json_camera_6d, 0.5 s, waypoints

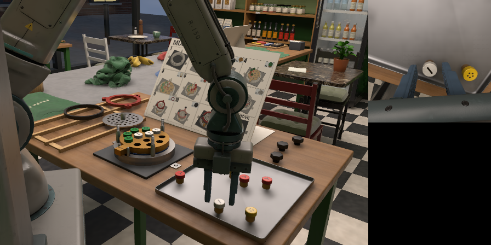R 73 153 714, -3 93 36, 98 9 -16, 38. Base. Camera 437, 3 -93 -36
{"arm": {"position": [0.073, 0.153, 0.714], "rotation": [0.179, -0.350, 0.919, 0.983, 0.091, -0.157], "gripper": 0.038}, "base": [0.000, 0.000, 0.000]}

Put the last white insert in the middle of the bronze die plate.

{"arm": {"position": [0.073, 0.160, 0.717], "rotation": [0.174, -0.352, 0.920, 0.984, 0.088, -0.153], "gripper": 0.038}, "base": [0.000, 0.000, 0.000]}
